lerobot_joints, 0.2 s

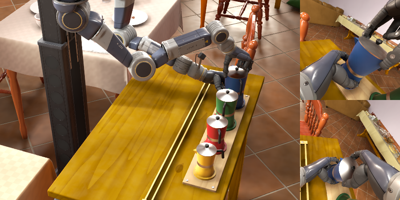R joints -22 51 -18 55 19 -67 -9, 583 138 160, 0 0 -100, 70 72 -1, 80, tips 13 2 124, 24 96 126, 7 98 125, -10 43 56, -22 41 51. L joints -14 1 2 76 -60 -21 138, 581 148 50, 74 -47 -48, -54 -84 0, 71, tips 13 -1 125, 24 -86 126, 6 -89 125, -10 -43 56, -22 -42 51. Torso joints 643. Base. Camera 827 -1453 1159, -29 76 -59, 93 36 0
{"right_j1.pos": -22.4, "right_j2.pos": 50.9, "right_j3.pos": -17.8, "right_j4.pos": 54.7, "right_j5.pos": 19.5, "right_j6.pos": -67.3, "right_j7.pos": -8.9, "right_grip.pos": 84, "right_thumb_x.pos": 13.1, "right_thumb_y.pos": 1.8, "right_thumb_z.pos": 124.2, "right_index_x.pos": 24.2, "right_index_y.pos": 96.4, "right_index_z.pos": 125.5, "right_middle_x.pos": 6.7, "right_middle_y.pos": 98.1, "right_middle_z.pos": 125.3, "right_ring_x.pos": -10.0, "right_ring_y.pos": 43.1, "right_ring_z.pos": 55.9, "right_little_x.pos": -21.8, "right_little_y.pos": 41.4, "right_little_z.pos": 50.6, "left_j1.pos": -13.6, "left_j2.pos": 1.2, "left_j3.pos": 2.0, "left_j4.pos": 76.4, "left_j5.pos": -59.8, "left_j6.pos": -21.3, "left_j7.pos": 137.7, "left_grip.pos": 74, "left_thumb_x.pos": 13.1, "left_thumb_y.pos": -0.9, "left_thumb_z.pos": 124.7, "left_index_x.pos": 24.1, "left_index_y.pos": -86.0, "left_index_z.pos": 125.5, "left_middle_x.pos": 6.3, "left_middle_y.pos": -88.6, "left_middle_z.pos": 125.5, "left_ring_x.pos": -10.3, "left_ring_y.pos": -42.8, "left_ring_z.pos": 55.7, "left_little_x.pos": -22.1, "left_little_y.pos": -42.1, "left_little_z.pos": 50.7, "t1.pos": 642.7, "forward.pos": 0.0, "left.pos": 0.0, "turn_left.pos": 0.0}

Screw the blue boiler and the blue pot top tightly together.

{"right_j1.pos": -23.3, "right_j2.pos": 50.1, "right_j3.pos": -18.1, "right_j4.pos": 56.5, "right_j5.pos": 15.0, "right_j6.pos": -67.5, "right_j7.pos": -1.7, "right_grip.pos": 68, "right_thumb_x.pos": 23.7, "right_thumb_y.pos": 49.0, "right_thumb_z.pos": 115.3, "right_index_x.pos": 21.1, "right_index_y.pos": 68.7, "right_index_z.pos": 126.1, "right_middle_x.pos": 6.1, "right_middle_y.pos": 72.4, "right_middle_z.pos": 122.5, "right_ring_x.pos": -10.1, "right_ring_y.pos": 43.3, "right_ring_z.pos": 55.7, "right_little_x.pos": -21.4, "right_little_y.pos": 41.5, "right_little_z.pos": 50.6, "left_j1.pos": -14.1, "left_j2.pos": 1.3, "left_j3.pos": 1.6, "left_j4.pos": 76.5, "left_j5.pos": -61.6, "left_j6.pos": -23.2, "left_j7.pos": 140.1, "left_grip.pos": 59, "left_thumb_x.pos": 19.8, "left_thumb_y.pos": -39.3, "left_thumb_z.pos": 121.7, "left_index_x.pos": 21.7, "left_index_y.pos": -65.3, "left_index_z.pos": 123.3, "left_middle_x.pos": 5.5, "left_middle_y.pos": -68.1, "left_middle_z.pos": 121.1, "left_ring_x.pos": -10.5, "left_ring_y.pos": -43.0, "left_ring_z.pos": 55.6, "left_little_x.pos": -21.7, "left_little_y.pos": -42.1, "left_little_z.pos": 50.6, "t1.pos": 642.9, "forward.pos": 0.0, "left.pos": -0.1, "turn_left.pos": 0.0}
